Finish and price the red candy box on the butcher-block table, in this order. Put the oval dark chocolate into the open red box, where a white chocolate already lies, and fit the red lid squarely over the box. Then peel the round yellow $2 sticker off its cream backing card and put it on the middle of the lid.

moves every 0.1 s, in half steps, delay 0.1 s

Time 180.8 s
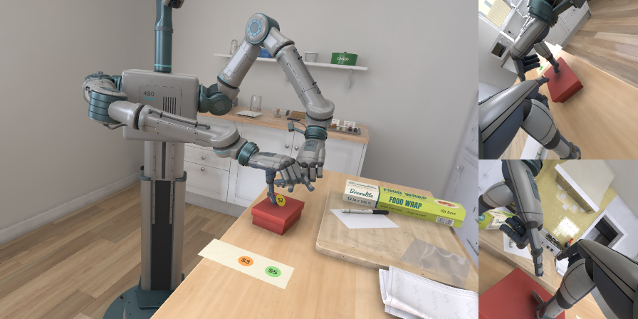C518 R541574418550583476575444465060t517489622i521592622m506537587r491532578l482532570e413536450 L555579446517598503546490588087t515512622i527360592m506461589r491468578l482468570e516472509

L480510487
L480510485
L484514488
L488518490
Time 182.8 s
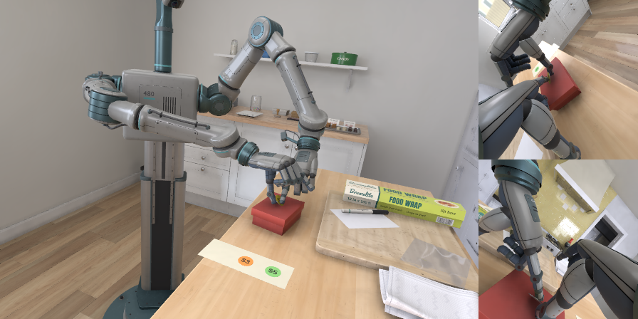C518 R541574418550583476575444465060t517489622i521592622m506537587r491532578l482532570e413536450 L550586442517599502546490588087t515512622i527359591m506461589r491468578l482468570e519475507

Li502504504
Li503500500
Li504498496
Li504498497
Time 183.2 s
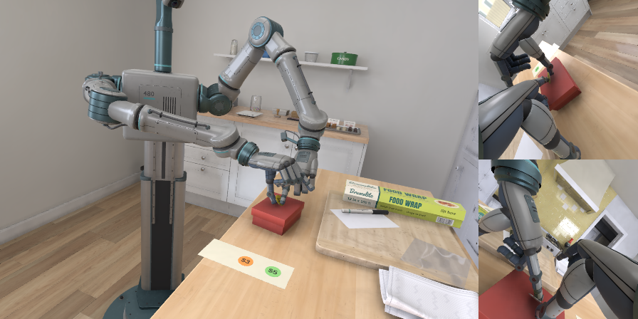C518 R541574418551583476575444465060t517489622i521592622m506537587r491532578l482532570e413536450 L550586442517599502545490589087t515512622i526360592m506461589r491468578l482468570e519475507

Li504498496
R502502500503500504500 Li501501501
R504506497505500509500 L500502500i499503504
R506506497508500515500 L500504500i497505507
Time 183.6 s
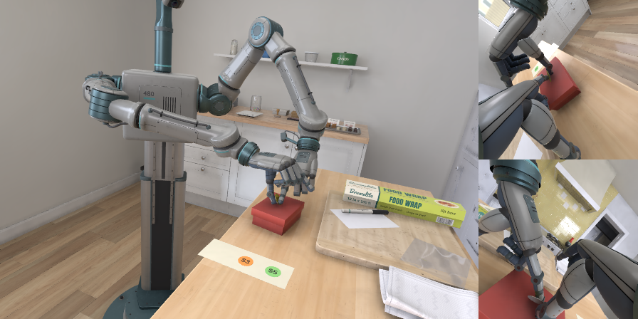C518 R541574418549584477576446464060t516489622i521592622m506537587r491532578l482532570e414535451 L550586442517598503546490588088t515512622i529358589m506461589r491468578l482468570e519475507

R506508497509500517500e525470517 Li495505507
R506508497509500517500e527480518 Li496505506
R504508497509502517500 L500504500
R503508495509502517500 Li500502502
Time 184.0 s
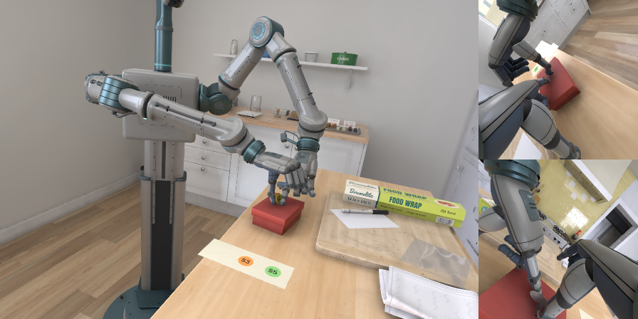C518 R542576417538591482582458461059t517490622i521592622m506537587r491532578l482532570e419528454 L550587442517599502546490588086t515512622i524362594m506461589r491468578l482468570e519475506

R506508497508500515500 Li504500500
R506506501506498511500e518532510 L502504500i507499498
R502504500503498508500e508540503 Li509498496
L500504500i508497495
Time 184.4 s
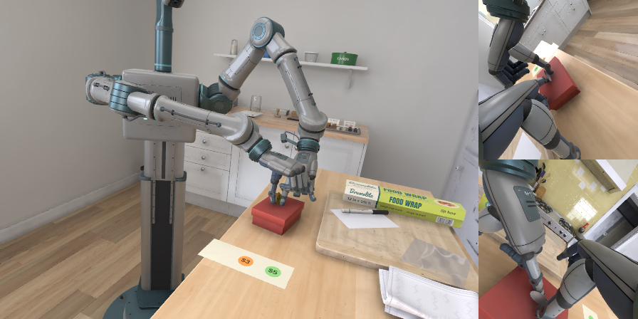C518 R542577417529595487586469459060t517490622i521592622m506537587r491532578l482532570e424531457 L550587442517599502546490588087t515512622i527360592m506461589r491468578l482468570e520475507

hold
Li499500500
L500502500i493502504
L500504500i489504506
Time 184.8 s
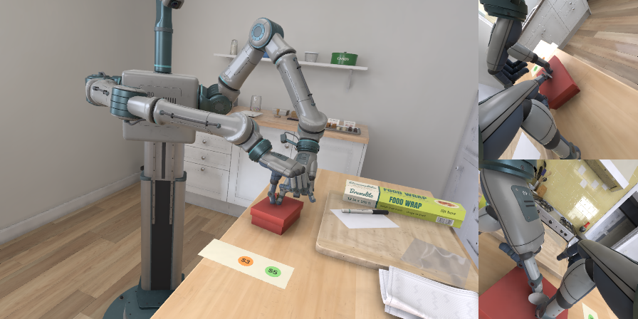C518 R542578417528595487586469459060t517490622i521592622m506537587r491532578l482532570e425533458 L550588442517599503546490588088t515512622i533358588m506461589r491468578l482468570e519476506

Li487506508
Li488509510
L502504500i494509509
Li503503504
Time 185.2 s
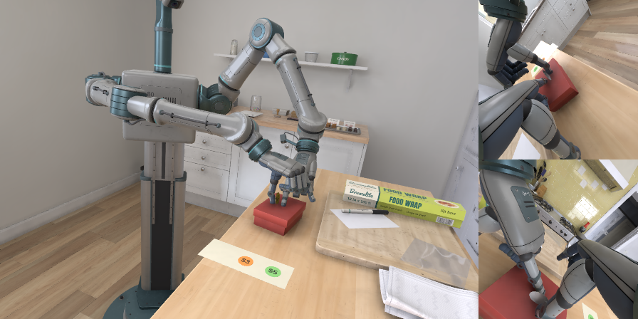C518 R542578417528595487586469459060t517490622i521592622m506537587r491532578l482532570e425533458 L550588442517599502546490588087t515512622i520360592m506461589r491468578l482468570e520476507

Li512499499
L504502499i512498497
R500496500 L500494500i512497495
R500490500 L498486500i512498494
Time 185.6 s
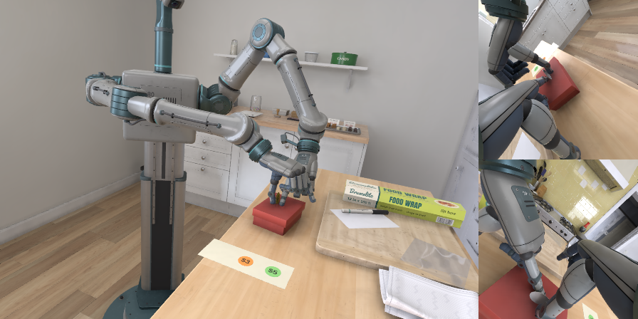C518 R542578417528595487586469459060t517489622i521592622m506537587r491532578l482532570e425533458 L550588442517599502546491588087t515512622i526359591m506461589r491468578l482468570e520476507

R500480500 L500480500i505500499
R500476500 L500478500i496502503
R500478500 L500480500i487503506
R500484500 L500486500i489504506
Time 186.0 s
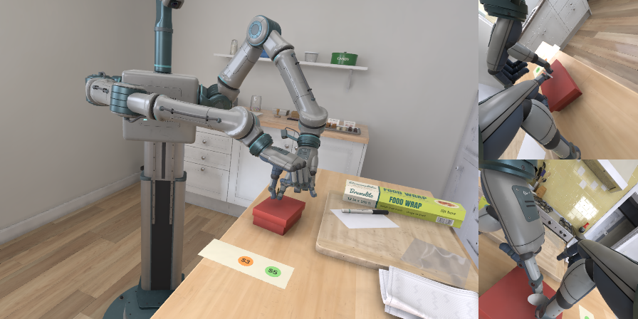C518 R542573417528595487586469459060t517489622i521592622m506537587r491532578l482532570e424532458 L550583442517598503546490588087t515512622i532358589m506461589r491468578l482468570e517474507

L500494500i496502503
Li502500500
hold
hold
Rt494496498
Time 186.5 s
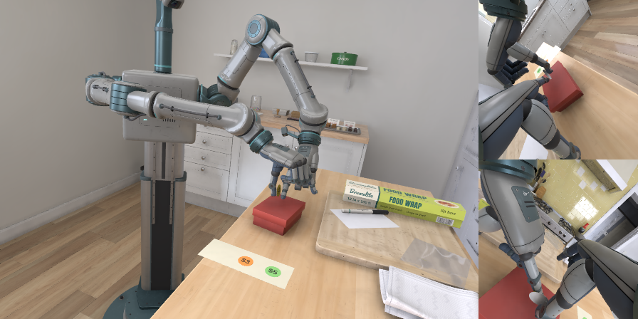C518 R542572417528595487586469459060t517489622i521592622m506537587r491532578l482532570e424531457 L550582442517598503546490588087t515512622i526360593m506461589r491468578l482468570e516473508

Rt492493496
Rt492493496
hold
hold
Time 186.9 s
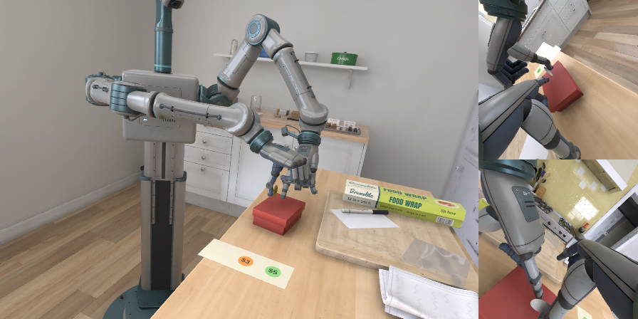C518 R542572417528595487586469459067t509482618i521592622m506537587r491532578l482532570e424531457 L550582442517598503546490588087t515512622i526360593m506461589r491468578l482468570e516473508

hold
hold
hold
hold
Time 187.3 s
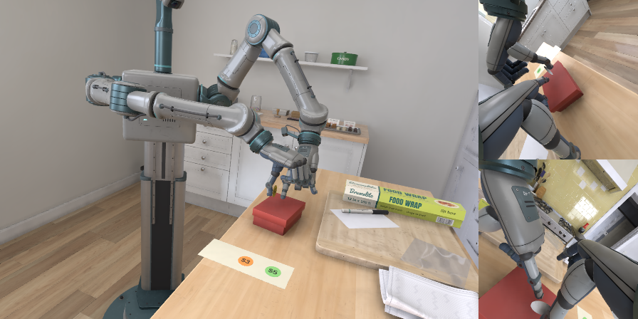C518 R542572417528595487586469459068t508482617i521592622m506537587r491532578l482532570e424531457 L550582442517598503546490588087t515512622i526360593m506461589r491468578l482468570e516473508

L501492506
L502482512
L502478514
L500478514
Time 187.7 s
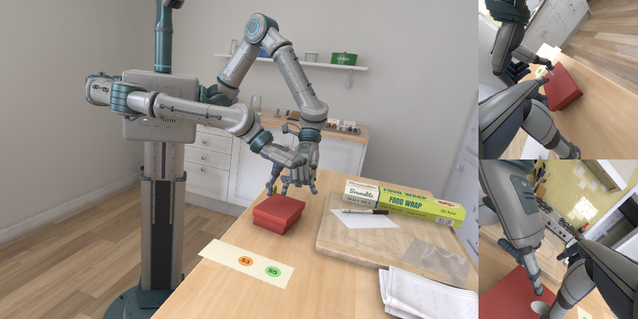C518 R542572417528595487586469459068t508482617i521592622m506537587r491532578l482532570e424531457 L550580443517598503546490588087t515512622i526360593m506461589r491468578l482468570e515472509

L498478512
L494480511
L489482510e476486502
Re500506500 L485484506e473486494
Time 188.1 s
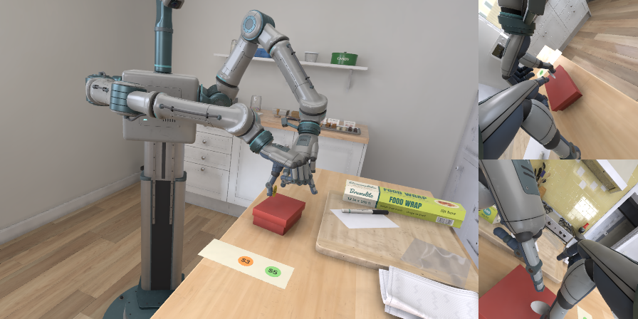C518 R542572417528595487586469459068t508482617i521592622m506537587r491532578l482532570e424531457 L550575446517598503546490588087t515512622i526360593m506461589r491468578l482468570e512470512

L482490501e475490492
L483498496e480496491
L492502497
L498500498
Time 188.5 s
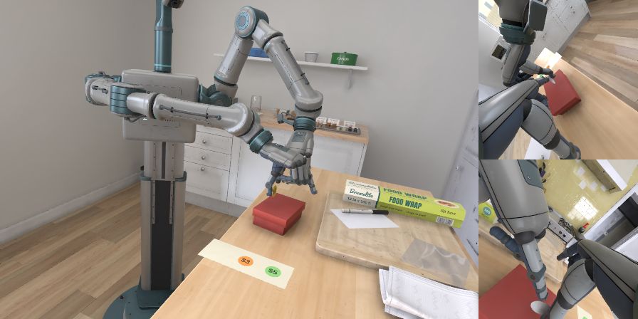C518 R542572417528595487586469459068t508482617i521592622m506537587r491532578l482532570e424531457 L546573446517598503546489588087t515512622i526360593m506461589r491468578l482468570e507467511

hold
hold
L500504502
L500510502e499502490
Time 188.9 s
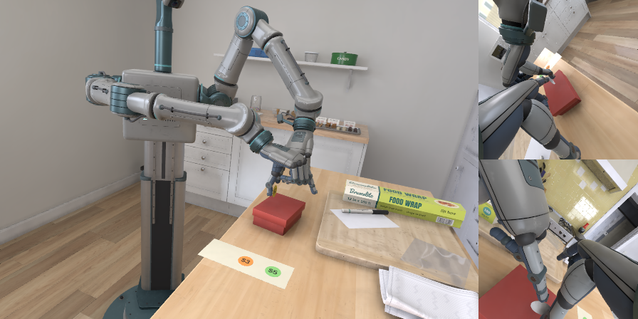C518 R542572417528595487586469459068t508482617i521592622m506537587r491532578l482532570e424531457 L546573446517598503546490588087t515512622i526360593m506461589r491468578l482468570e506467510

L500512502e494502485
L500510500e496504486
L500510500e501504492
L500508500
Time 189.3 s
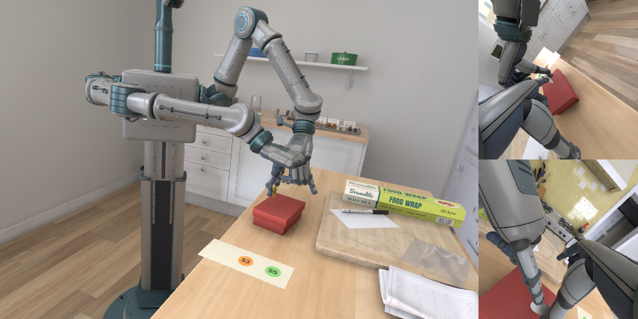C518 R542572417528595487586469459068t508482617i521592622m506537587r491532578l482532570e424531457 L546575446517598503546489588087t515512622i526360593m506461589r491468578l482468570e506468508

L500506500
hold
hold
hold
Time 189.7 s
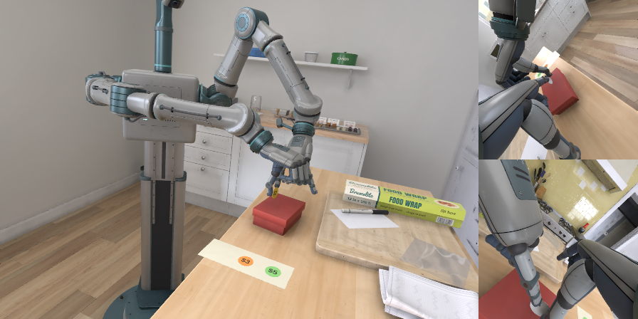C518 R542572417528595487586469459068t508482617i521592622m506537587r491532578l482532570e424531457 L546577446517598503546490588087t515512622i526360593m506461589r491468578l482468570e506468508

L503496504
L505494507
L507494503
L508496499
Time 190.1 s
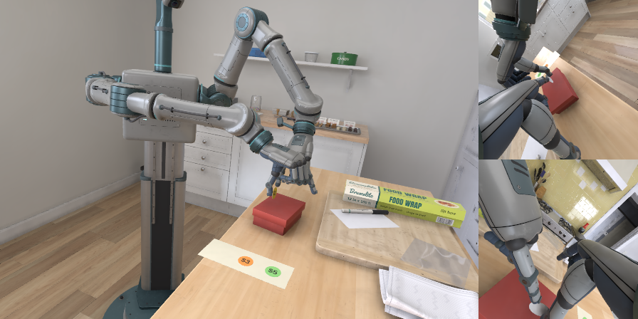C518 R542572417528595487586469459068t508482617i521592622m506537587r491532578l482532570e424531457 L546576447517598503546489588087t515512622i526360593m506461589r491468578l482468570e506468508

L507498495
L505500495
hold
hold
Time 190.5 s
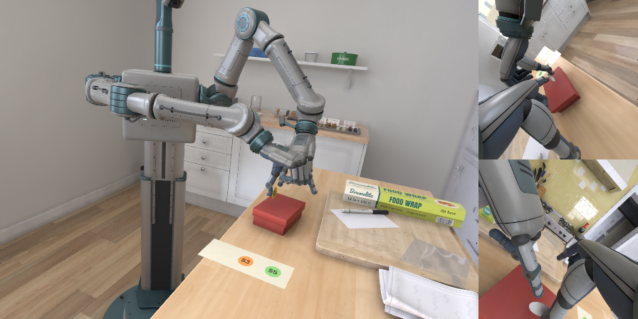C518 R542572417528595487586469459068t508482617i521592622m506537587r491532578l482532570e424531457 L548575446517598503546490588087t515512622i526360593m506461589r491468578l482468570e507469508

L500500500
hold
L500502498
L493500495
L489500494
L492504497
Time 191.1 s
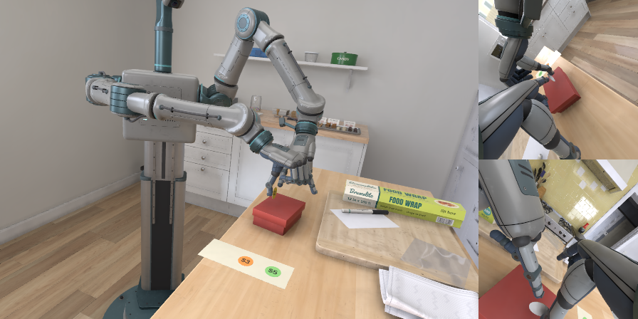C518 R542572417528595487586469459068t508482617i521592622m506537587r491532578l482532570e424531457 L547576446517598503546490588087t515512622i526360593m506461589r491468578l482468570e507469507

L498510500
L502514502
L503516504
L503514504
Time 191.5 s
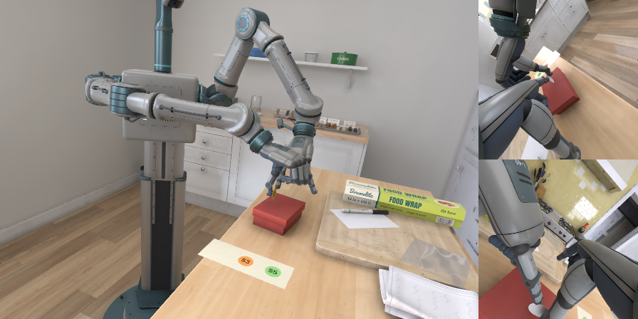C518 R542572417528595487586469459068t508482617i521592622m506537587r491532578l482532570e424531457 L546577446517598503546489588087t515512622i526360593m506461589r491468578l482468570e507469507

L502514502
L500514500
L500514498
L500514498
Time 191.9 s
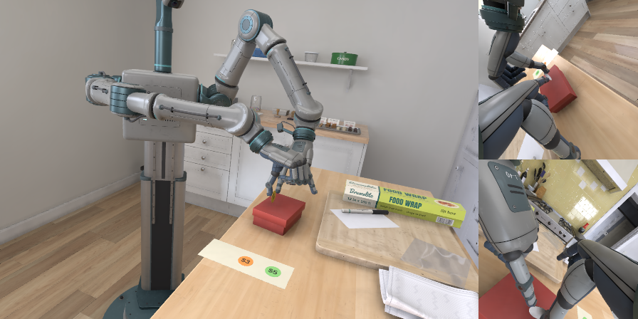C518 R542572417528595487586469459068t508482617i521592622m506537587r491532578l482532570e424531457 L547580446517598503546490588087t515512622i526360593m506461589r491468578l482468570e510470507

L499512496
L500508498
hold
hold
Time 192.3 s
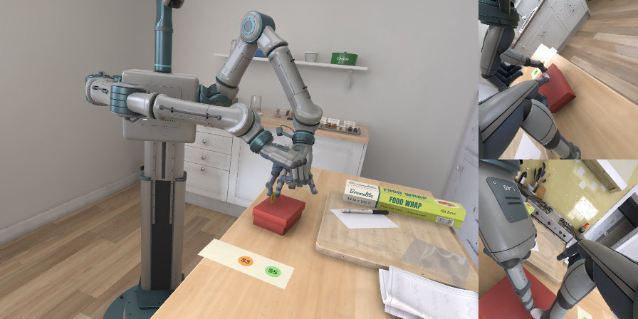C518 R542572417528595487586469459068t508482617i521592622m506537587r491532578l482532570e424531457 L547583446517598503546490588087t515512622i526360593m506461589r491468578l482468570e511471506

hold
R501492504487502494500 L503496506e493498497
R501486508473504484500 L508492511
R497484510474502475500 L512488512505500503500
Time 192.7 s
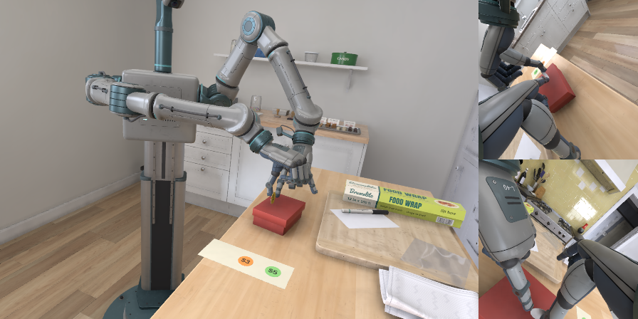C518 R542571417529594484585466460068t508482617i521592622m506537587r491532578l482532570e423531457 L547583446517598503546490588087t515512622i526360593m506461589r491468578l482468570e511471506

R496486513482500470500 L516484512511500508500
R496488511483500468500 L518484510516500512500
R497488508483500466500 L517484504518500515500
R497490508483500466500e469592492 L514484500522500515500
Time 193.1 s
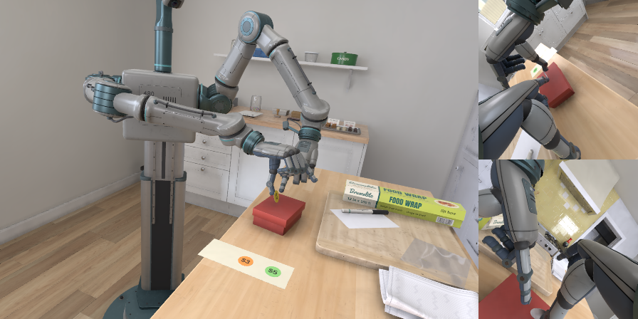C518 R542568419547582468576443467068t508482617i521592622m506537587r491532578l482532570e414533451 L550580449512599509547486587087t515512622i526360593m506461589r491468578l482468570e510471503

R496492511483500466500 L514486498522498515500
R491496507483500468500 L510488497523498517500
R491500505485502470500 L508492497523500517500
R493504505488502473500 L507492495522500515500
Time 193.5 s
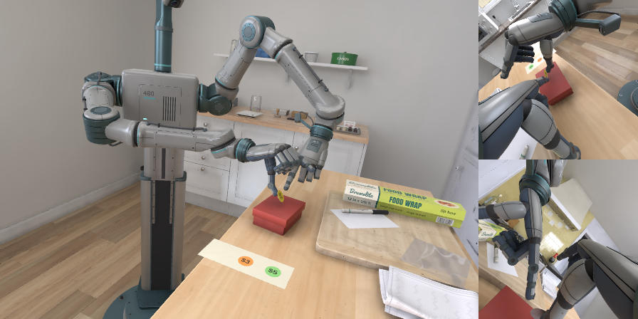C518 R542565422566564459560423476068t508482617i521592622m506537587r491532578l482532570e408552451 L552576449500597526548477585087t515512622i526360593m506461589r491468578l482468570e512475497

R494508503489502477500 L505494493520498515500
R496512501 L503496493518498514500
R498512500 L501498496516500512500
R502510500503500506500 L499498496513500508500
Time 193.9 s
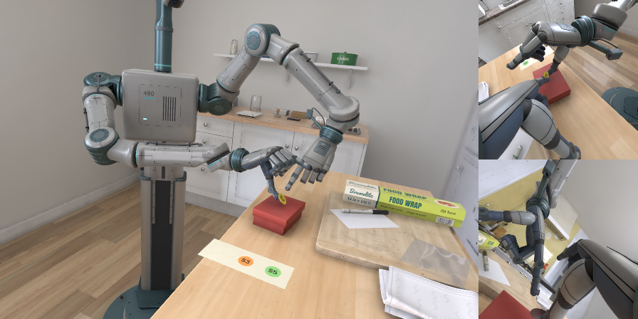C518 R541566423574550455547414482068t508482617i521592622m506537587r491532578l482532570e407567457 L553575449489591541550470581087t515512622i526360593m506461589r491468578l482468570e516481492

R504512497508500513500 L499500496509500507500
R505512495511500521500
R507512495514500528500
R510512497517500532500e519414477
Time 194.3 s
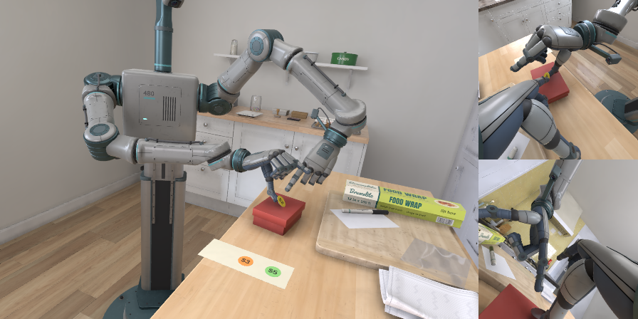C518 R541568423571556457552417479068t508482617i521592622m506537587r491532578l482532570e408561454 L553575448485587547552467579087t515512622i526360593m506461589r491468578l482468570e518484490

R512514496517500534500
R512516496517500534500
R511516494519500534500t501500500
R509518495519500534500t506499500
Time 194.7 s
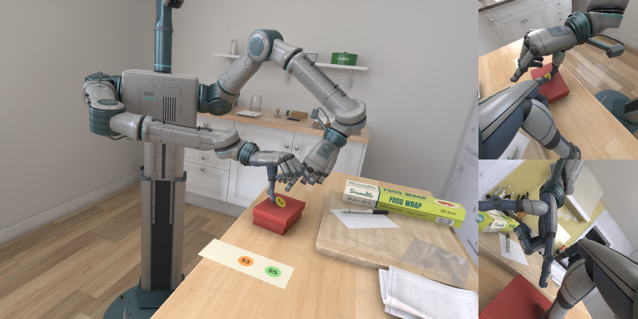C518 R543572422555575464570435471068t508482617i521592622m506537587r491532578l482532570e413542451 L552575448485587547552467579087t515512622i526360593m506461589r491468578l482468570e518484490

R507518495519500532500t510498500
R510514499516500528500t512497500e543474532
R508510503513500520500t509497499e529532522 Le495500495
R502508502508500511500t500498500e513544508
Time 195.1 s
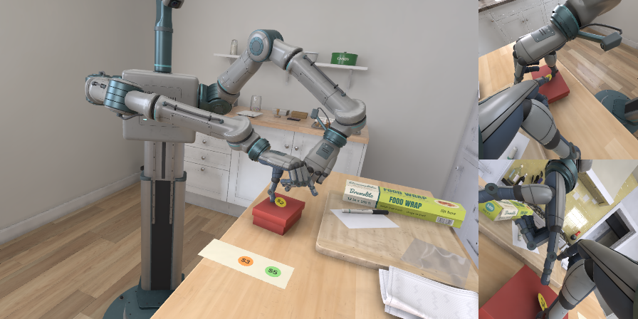C518 R544576420533591476584460463068t515481618i521592622m506537587r491532578l482532570e423530457 L552575448485587547552467579087t515512622i526360593m506461589r491468578l482468570e518485490

Rt491500500e502522502 Le500498498
Rt489501500
R500500502500500500500t489503500 L500498502
Rt491504499
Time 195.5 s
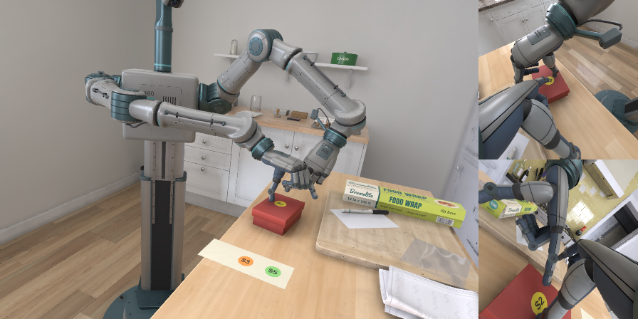C518 R544577421528594479586465461069t512480618i521592622m506537587r491532578l482532570e425535458 L552575448485587547552467579087t515512622i526360593m506461589r491468578l482468570e518485489

Rt497502500
Rt501500500
R494492501500500498500 L498502498
R488474504497500494500t502499500 L493506497502498500500
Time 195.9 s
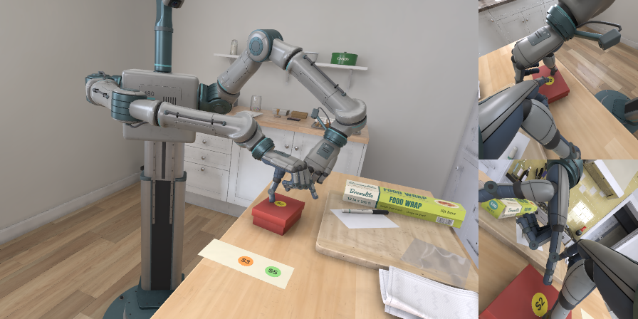C518 R544577421529594479585465461066t505483617i521592622m506537587r491532578l482532570e425535458 L553574448485587547552467579087t515512622i526360593m506461589r491468578l482468570e518484490

R474456502497504492500 L491510493
R457444498501510492500 L488512490
R442440492505516493500 L486516490
R428438488508522497500 L486520490
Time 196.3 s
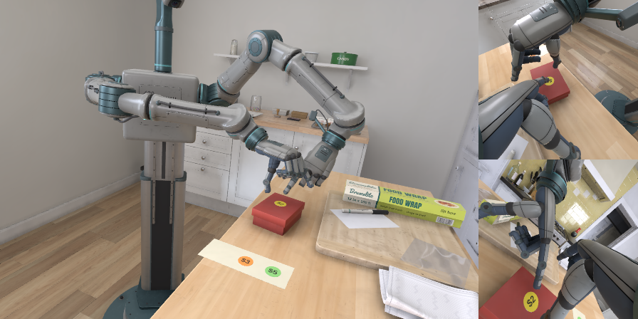C518 R539569421532592477582461459067t507482618i521592622m506537587r491532578l482532570e417530452 L551576447484587548552466579087t515512622i526360593m506461589r491468578l482468570e517485488

R415450486508524501500e431462474 L490518489
R405466488508522503500e424468477 L495516493
R397482489507522503500e414472480 L497514494
R396492491505520503500e415474486 L497512496
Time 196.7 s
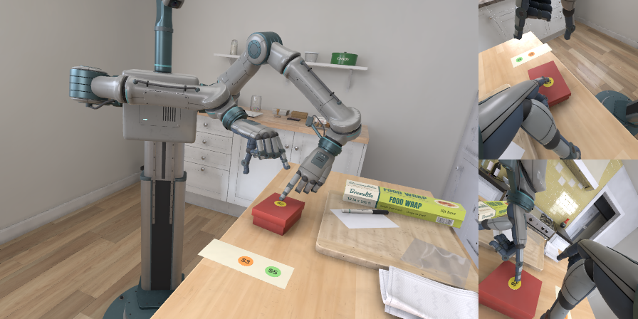C518 R521558418530593477573462444067t507482618i521592622m506537587r491532578l482532570e401522446 L549580445484586548552466579087t515512622i526360593m506461589r491468578l482468570e517487486

R396498493503516504500e414480490 L498508500
R396500493503516504500e415482496 L500506500
R394500493503518506500e415484502
R392502494505518505500 L499502496i501500500
